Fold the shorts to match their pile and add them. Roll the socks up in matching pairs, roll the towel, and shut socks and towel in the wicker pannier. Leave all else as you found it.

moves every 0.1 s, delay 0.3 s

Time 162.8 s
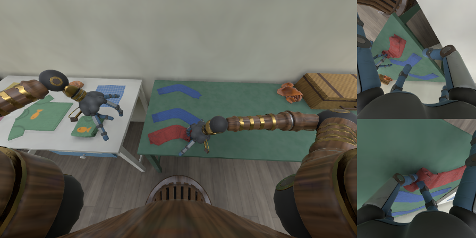C556 R521681337463590522423457547003t500490679i644500659m500513681r355500658e648595311 L410639347543590504410543491051t500535679i646500657m500465679r354500658e331569252 E500556

Ri492500505r508500505
Ri492500505r508500505
Ri492500505r508500505
Ri493500504r508500505
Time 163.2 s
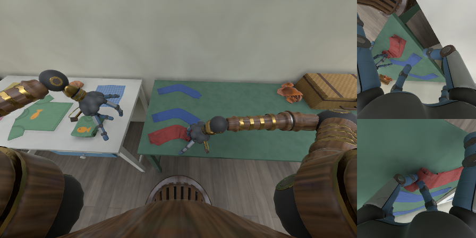C556 R521681337463590522423457547002t500491680i633500667m500513681r366500667e648595311 L410639347543590504410543491051t500535679i646500657m500465679r354500658e331568252 E500556

Ri492500504r508500504
R500499500498500497500i493500504r509500504
R499496501496500493500i494500503r507500503
R498494502494500490500i495500503
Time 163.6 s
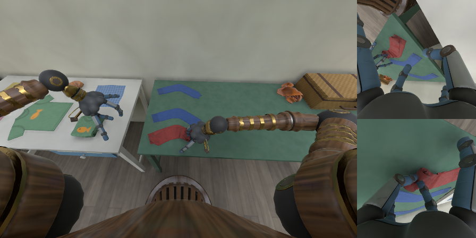C556 R521681337463590522423457547002t500491679i624500672m500513681r376500673e648595311 L410639347543590504410543491051t500535679i646500657m500465679r354500658e331568252 E500556

R497493501493500490500
R497492501494500490500r501500501e473479534
R497493501494500490500e472481532
R497493502493500490500
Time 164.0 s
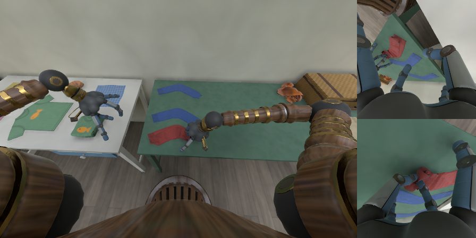C556 R521679338473595516419469549002t500490680i617500676m500512681r384500676e643591319 L410639347543590504410543491051t500535679i646500657m500465679r354500658e331568251 E500556

R497494502493501490500
R497494503494500490500
R496494502494500490500
R495493503494500489500
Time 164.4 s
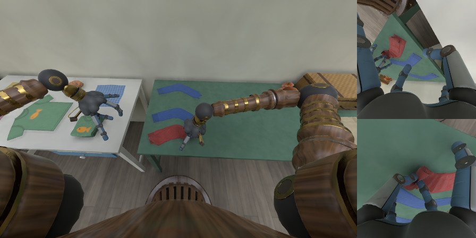C556 R520676338488599507416486552002t500490680i616500677m500512681r384500677e631583332 L410639347543590504410543491051t500535679i646500657m500465679r354500658e331568251 E500556

R495494503494500489500
R495494503494500490500
R495495503494500490500
R495496503493500490500
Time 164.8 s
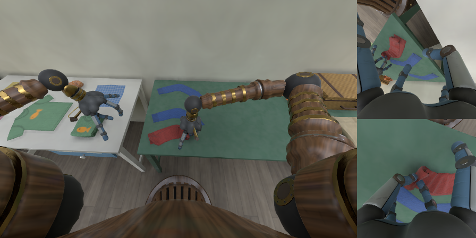C556 R518674339504600498415504552002t500490680i616500677m500512681r384500677e619578341 L410639347543590504410543491051t500535679i646500657m500465679r354500658e331568251 E500556

R494497504493500490500
R493498504494500491500
R493500504495500491500
R493502504495500491500e467500510
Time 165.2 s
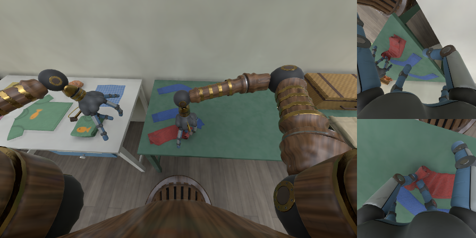C556 R517672341519597488417522551002t500490680i616500677m500511681r384500677e606575348 L410639347543590504410543491051t500535679i646500657m500465679r354500658e331568251 E500556

R493504504494500491500e467501509
R492506505494500491500
R492508505495500491500
R492509506495499491500
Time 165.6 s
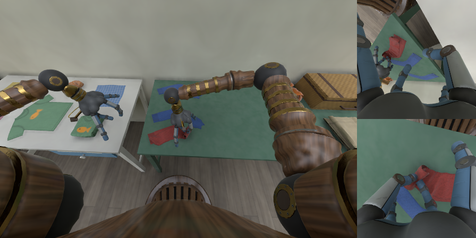C556 R514672342530593481421536549002t500490680i616500677m500511681r384500677e592576352 L410639346543590504410543491051t500535679i646500657m500465679r354500658e331568251 E500556

R491511506495499491500
R493508503497500493500
R498503501499500497500
hold
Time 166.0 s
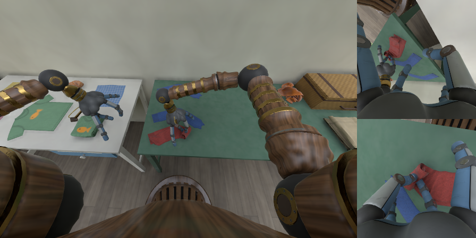C556 R511676345543586473426551545002t500490680i616500677m500511681r384500677e578579354 L410639346543590504410543491051t500535679i646500657m500465679r354500658e331568251 E500556

hold
hold
R497500501499500498500
R495500502498500497500
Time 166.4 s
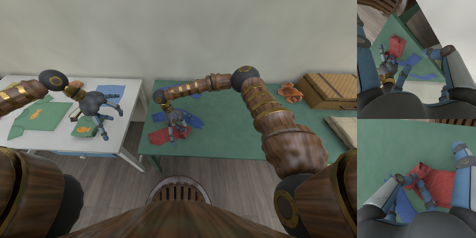C556 R509678346549582470430557543002t500490680i616500677m500511681r384500677e572581355 L411639346543590504410543491051t500535679i646500657m500465679r354500658e332568251 E500556

R496500501498500497500
hold
hold
hold
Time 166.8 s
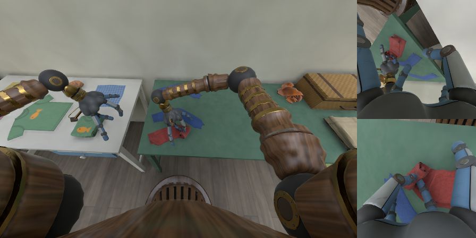C556 R508678346551580469432560542002t500490680i616500677m500511681r384500677e568582355 L410639346543590504410543491051t500535679i646500657m500465679r354500658e332568251 E500556

R501499500501500501500t500510494i501500499m500485491r499500499
R500498500t500501497i512500494m500495495r488500494
R499497500501500501500t500489499i517500491m500509498r477500486
R499497500501500502500t500481502i522500486m500516499r478500487
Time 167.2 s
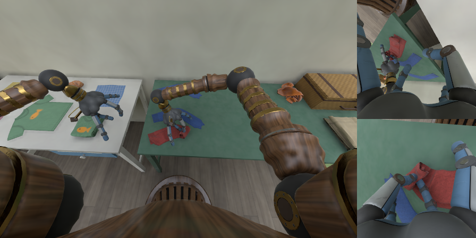C556 R508678346551580468432560542002t500490680i616500677m500511681r384500677e567582355 L410639346543590504410543491051t500535679i646500657m500465679r354500658e331568251 E500556

R499497501t500484500i518500487m500517500r484500489
R500497501501500501500t500492500i514500489m500511501r489500492
R500497500501500501500t500499499m500504501r493500494
R500497500
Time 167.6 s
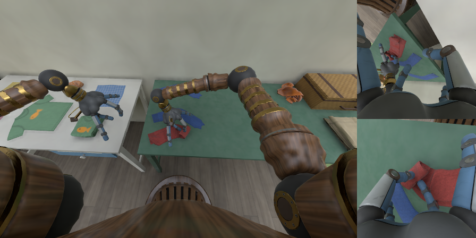C556 R507677347550581469431559542017t500480679i632500669m500517678r365500666e568581355 L410639346543590504410543491051t500535679i646500657m500465679r354500658e332568251 E500556

R500497500501500501500
R500498500501500502500i501500499
R500498500
hold
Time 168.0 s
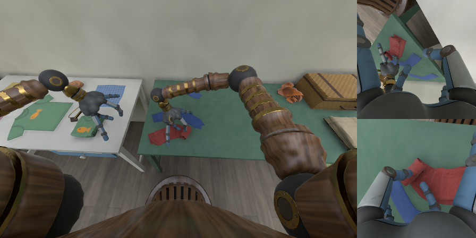C556 R506676347549582470430557543035t500472679i645500658m500527679r355500658e569581355 L410639346543590504410543491051t500535679i646500657m500465679r354500658e331568251 E500556

hold
hold
R499492499502500503500e503492501
R497484500504500506500
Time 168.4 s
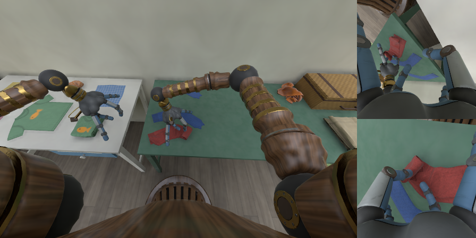C556 R506675348548583471429556543035t500472679i646500657m500527679r354500657e570580355 L410639346543590504410543491051t500535679i646500657m500465679r354500658e331568251 E500556

R498483500506500508500
R501486499506501509500
R503488498506500511500
R505490497507500512500
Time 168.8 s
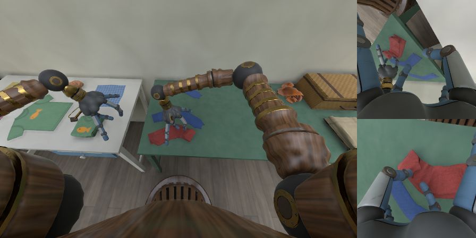C556 R505671348543587474426550545035t500473679i646500657m500527679r354500657e572577355 L410639346543590504410543491051t500535679i646500657m500465679r354500658e332568251 E500556

R508491495508500513500
R510492493508500513500e538493491
R512493492508500512500 Le500500502
R513494491507500512500
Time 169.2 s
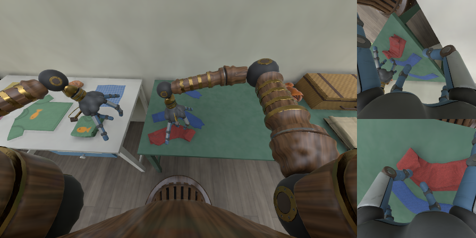C556 R505667348530594482420535549035t500473679i646500657m500527679r354500657e584573354 L410639346543590504410544491051t500535679i646500657m500465679r354500658e331568251 E500556

R516496490507500513500
R517498489507500512500
R511498493504500507500
R504499497
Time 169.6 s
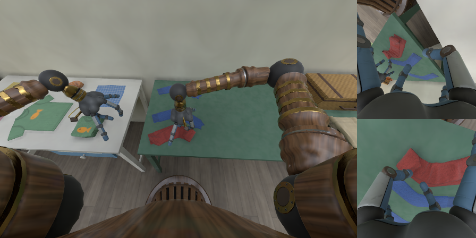C556 R510665345509599495415511552035t500473679i646500657m500527679r354500657e602570350 L410640346543590504410544491051t500535679i646500657m500465679r354500658e331568251 E500556

R500500499500500500500
hold
hold
R508501495501500502500t500502499m500498499
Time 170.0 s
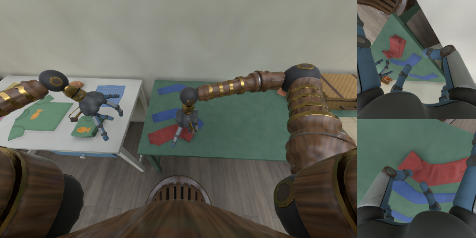C556 R512664343500600500415500552035t500473679i646500657m500527679r354500657e614572344 L410639347543590504410543491051t500535679i646500657m500465679r354500658e331568251 E500556

R513504491502500504500
R515506490503501504500m500499500
R514506491502501504500
R512507492502500504500
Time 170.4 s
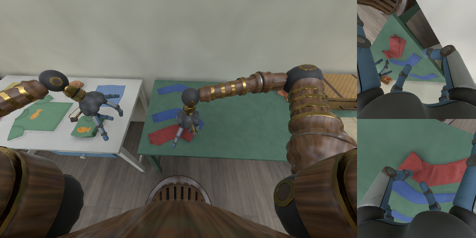C556 R514665342499600501415499552034t500473679i646500657m500527679r354500657e616572343 L410640346543590504410543491051t500535679i646500657m500465679r354500658e331568251 E500556

R511508493502500504500
R509508494503500504500
R508508494503500504500
R506509495503500504500
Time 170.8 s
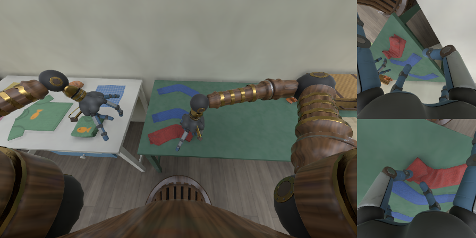C556 R519668339493600504415492552032t500474678i646500657m500526679r354500657e625575337 L410639347543590504410543491051t500535679i646500657m500465679r354500658e331568251 E500556

R505509497502500504500
R503510498
R501510499501500501500
R501512499
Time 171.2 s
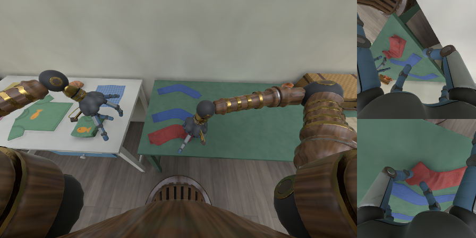C556 R522672337486599508416484552032t500474678i646500657m500526679r354500657e632579331 L410639347543590504410543491051t500535679i646500657m500465679r354500658e331568251 E500556

R501513499
R501513499
R501511498e499504501
R501507499
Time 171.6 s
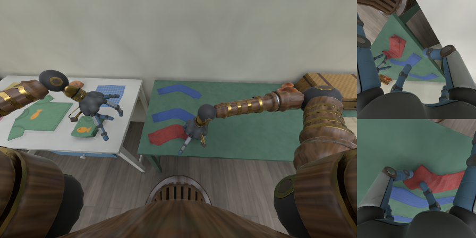C556 R522677337485598509416482552032t500474678i646500657m500526679r354500657e634583329 L410640347543590504410543491051t500535679i646500657m500465679r354500658e331568251 E500556

hold
Rt500500501
hold
Rt500501501m500497500
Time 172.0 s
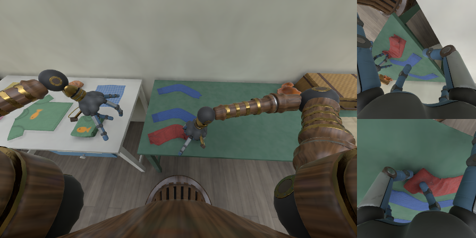C556 R522681337485598509416482552032t500475678i646500657m500526679r354500657e634585329 L410639347543590504410543491051t500535679i646500657m500465679r354500658e331568251 E500556

R500501500501500501500t500504500m500495500
R498502500501500503500t500505500m500494500
R498502500501500503500t500505500m500494500
R499501500502500503500t500504501m500494500
R499501500502500503500t500504501m500494500
R500501500502500503500t500504500m500494499
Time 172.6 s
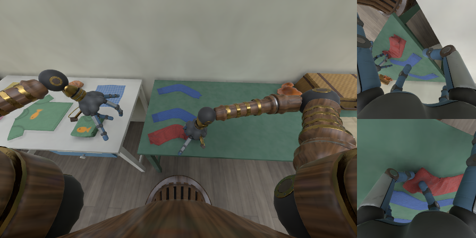C556 R522681337483598510417480552022t500480678i646500657m500521679r354500657e635586328 L410639347543590504410543491051t500535679i646500657m500465679r354500658e331568251 E500556

R500502500502500504500t500505500m501494499
R499502500503500505500t500505500m501494500
R499501500504500505500t500505500m501494500
R500502500504500506500t500505500m500494500
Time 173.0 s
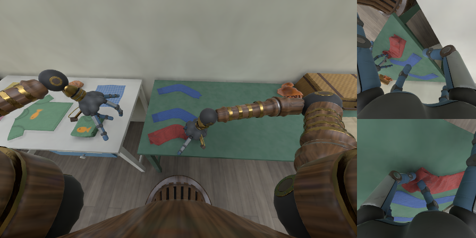C556 R521681338479597513418475551012t500485679i646500657m499516679r354500657e637587326 L410639347543590504410543491051t500535679i646500657m500465679r354500658e331568251 E500556

R500502500505500508500t500506499m500498499
R500502500505500508500t500503498m500495497
R500502500503500506500t500506496i497500503m500488494r503500503
Rt500509495i494500505m500483492r507500506
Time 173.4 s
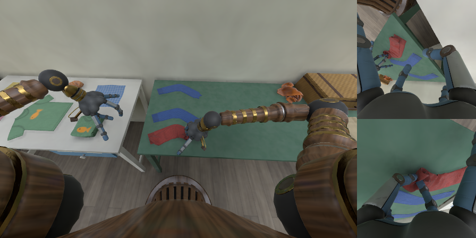C556 R520681339470594518420465549003t500490680i646500657m500512681r354500657e641591320 L410639347543590504410543491051t500535679i646500657m500465679r354500658e331568251 E500556

R500501500t500510495i492500506m500483491r507500506
Ri492500506r508500506
Ri492500506r508500506
Ri492500505r508500506
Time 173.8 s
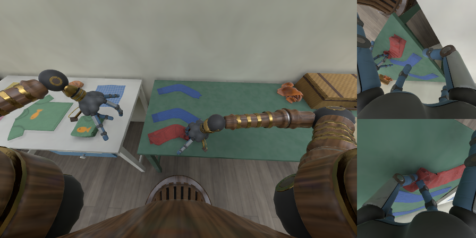C556 R519681339463591522423458548001t500491679i642500661m500512681r358500661e646594314 L410639347543590504410543491051t500535679i646500657m500465679r354500658e331568252 E500556

R501501499500500499500i492500505r508500505
R500498500497500495500i492500505r508500505
R498494501494500490500i493500504r508500505
R496492503492500487500i493500504r508500505
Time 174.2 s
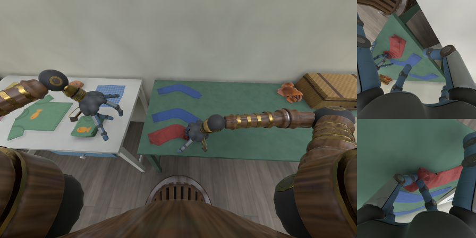C556 R519681339464591522423458548001t500491679i632500668m500511681r367500668e646594314 L410639347543590504410543491051t500535679i646500657m500465679r354500658e331568252 E500556

R495491502492500487500i493500504r507500504
R495491502492500487500i494500503
R495491502492500487500i494500503e461478535
R494490504492500487500i495500503r502500501e460480532
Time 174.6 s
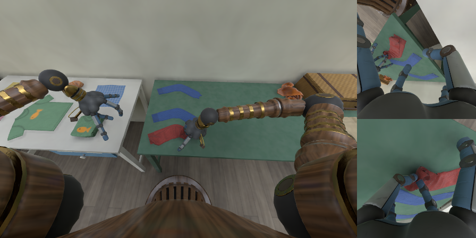C556 R518679340477596514418474551001t500491680i624500672m500511680r377500674e638589324 L410639347543590504410543491051t500535679i646500657m500465679r354500658e331568251 E500556

R493489505492500487500e460485528
R492490505492500487500e459486526
R491490506493500487500r501500500
R490491506492500488500r501500500
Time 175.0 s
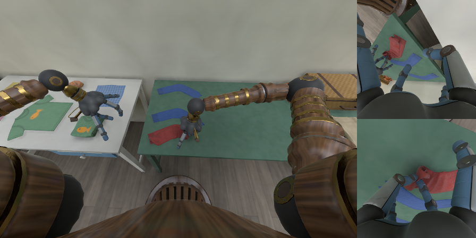C556 R517675341497600502415496552001t500491680i617500676m500511680r380500676e622580339 L410639347543590504410543491051t500535679i646500657m500465679r354500658e331568251 E500556

R489494506492500488500r501500500
R489498507493500488500r503500501
R488500507493500488500
R488502508493500489500
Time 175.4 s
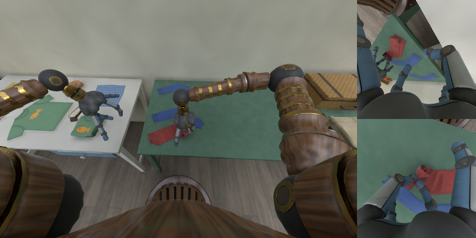C556 R513671343515598490416518552001t500490680i616500677m500511680r382500676e605575348 L410639347543590504410543491051t500535679i646500657m500465679r354500658e331568251 E500556

R487504508493500489500
R488506508494500490500
R489506507495500491500
R490508506496500492500
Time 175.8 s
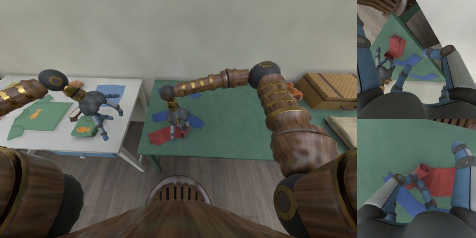C556 R508671346532592480421538549001t500490680i616500677m500511680r384500677e587575353 L410639346543590504410543491051t500535679i646500657m500465679r354500658e331568251 E500556

R491509505497499494500
R491510505497499494500e471508500
R492510505497500495500e471506500
R495507503e483506499
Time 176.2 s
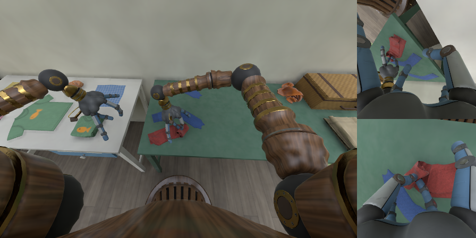C556 R503674349545585472428552545001t500490680i616500677m500511680r384500677e571579355 L410639346543590504410543491051t500535679i646500657m500465679r354500658e332568251 E500556

R499502500500500499500e494503499
hold
hold
R501499499503500505500
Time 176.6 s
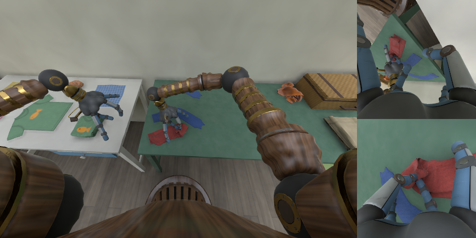C556 R501678351550581469431558543001t500490680i616500677m500511680r384500677e562582355 L411639346543590504410543491051t500535679i646500657m500465679r354500658e332568251 E500556

R501499499506500509500t500504496i508500496m500492494r492500496
R502498500507500510500t500493498i519500490m500504497r483500491
R501498500506500510500t500484501i523500486m500513499r477500487
R499499500506500510500t500485500i520500485m500515500r478500485
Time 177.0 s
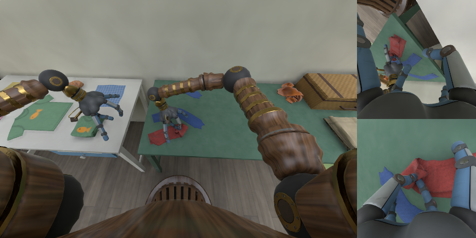C556 R500678351546584472428554544001t500490680i616500677m500511680r384500677e563582355 L411639346543590504410543491051t500535679i646500657m500465679r354500658e332568251 E500556

R499499500506500510500i512500490r486500489
R500498500506500510500t500498499i510500492m500505501r492500493e522495498
R500498500506500511500i507500494
R500498500507500511500i505500496
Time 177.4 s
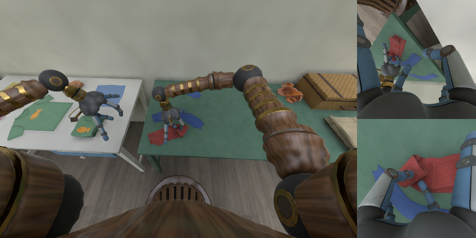C556 R499678351535591479422540548023t500477680i637500665m500520678r362500665e573580355 L410639346543590504410543491051t500535679i646500657m500465679r354500658e331568251 E500556

R500497500506500510500r499500499
R500498500505500508500
R499499500504500506500i501500499
R498499500502500504500
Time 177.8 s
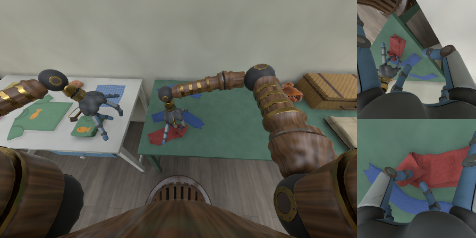C556 R498677352518598489417521551031t500475679i646500658m500525679r355500658e584578354 L410639346543590504410543491051t500535679i646500657m500465679r354500658e331568251 E500556

R498499501
R499500500
hold
hold
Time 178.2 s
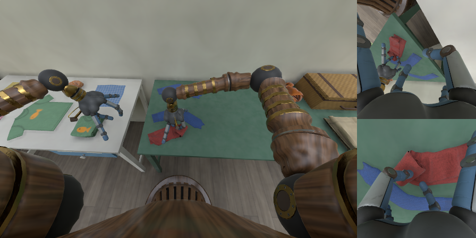C556 R497677353510599494415512552031t500475679i644500659m500525679r354500657e590579352 L410639347543590504410543491051t500535679i646500657m500465679r354500658e331568251 E500556

hold
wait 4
R500492499501500501500
R499486499
R500484499502500502500
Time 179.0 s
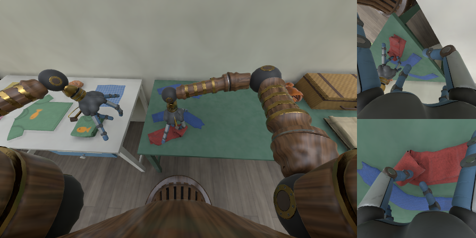C556 R497677353510599494415512552031t500475679i644500659m500525679r354500657e590579352 L410639346543590504410543491051t500535679i646500657m500465679r354500658e331568251 E500556

R502486498502500503500
R505487496502500503500e510492498
R507487494502500503500e513492497
R509488493502500503500e514493496
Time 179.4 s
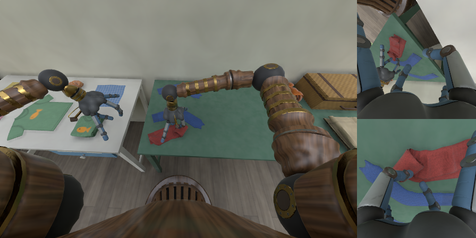C556 R496672353508600496415509552030t500475679i644500659m500525679r354500657e592577352 L410639346543590504410543491051t500535679i646500657m500465679r354500658e331568251 E500556

R511489492502500503500
R513490490502500503500
R514491489501500503500
R509495492
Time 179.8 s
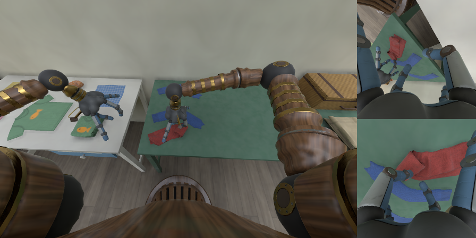C556 R499667351504600498415504552030t500475679i644500659m500525679r354500657e597573351 L410639346543590504410543491051t500535679i646500657m500465679r354500658e331568251 E500556

hold
R501500499500500500500
hold
R502500499t500498500m500503500
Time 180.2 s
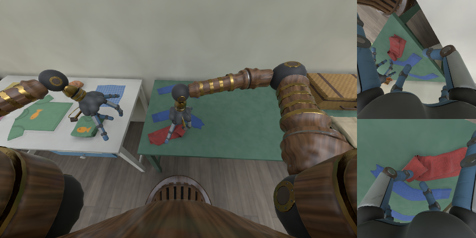C556 R503664348500600500415500552030t500475679i644500659m500525679r354500657e605572348 L410639347543590504410543491051t500535679i646500657m500465679r354500658e331568251 E500556

R507503497502500503500
R512507494504500507500t500498500
R514510493505500508500
R512511494505500508500
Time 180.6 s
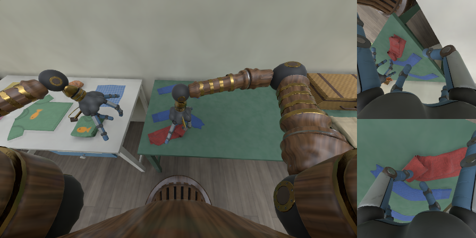C556 R504664348500600501415499552032t500474679i644500659m500526679r354500657e606572348 L410639346543590504410543491051t500535679i646500657m500465679r354500658e331568251 E500556

R509511495505500508500
R507511496505500508500
R505512497504500506500e516510488
R503512498502500504500e510509492
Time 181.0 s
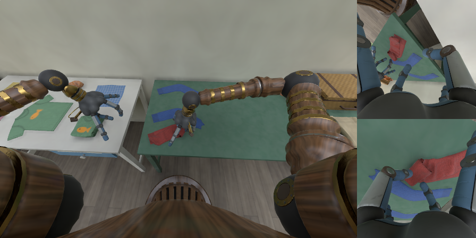C556 R508669346488599508416486552035t500473679i644500659m500528679r354500657e617577342 L410639347543590504410543491051t500535679i646500657m500465679r354500658e331568251 E500556

R501513499501500502500
R501514499
R501514499
R501513499
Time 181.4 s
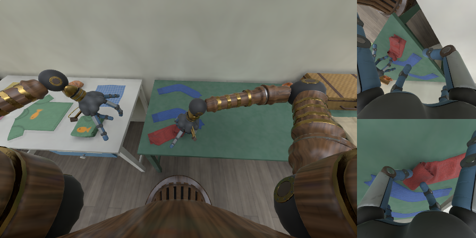C556 R509674346480597512417477551036t500473679i644500659m500528679r354500657e625582337 L410639347543590504410543491051t500535679i646500657m500465679r354500658e331568251 E500556

R501507499
hold
hold
R500502499501500501500t500502500m500498500
